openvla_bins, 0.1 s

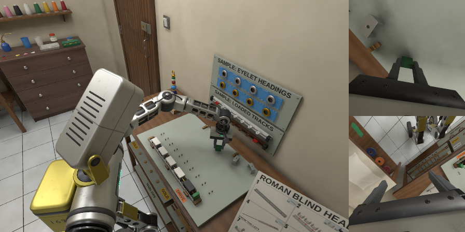R 11 378 401, 1 77 64, -11 -63 77, 110. L 243 165 1051, 2 77 64, -98 -11 16, 31. Base. Camera 862, -1 -77 -64

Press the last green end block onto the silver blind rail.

128 128 128 128 128 128 255 127 118 120 128 128 128 53 128 128 128
